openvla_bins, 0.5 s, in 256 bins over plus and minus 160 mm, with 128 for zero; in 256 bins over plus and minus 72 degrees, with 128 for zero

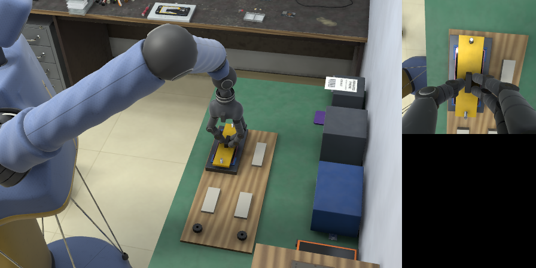R 90 16 1826, 7 71 70, 97 11 -22, 12, tips 0 -19 177, 15 16 178, -15 15 178. Camera 2140, -5 -74 -68

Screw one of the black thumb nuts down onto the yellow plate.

128 128 128 128 128 128 63 128 119 128 128 139 128 128 139 128
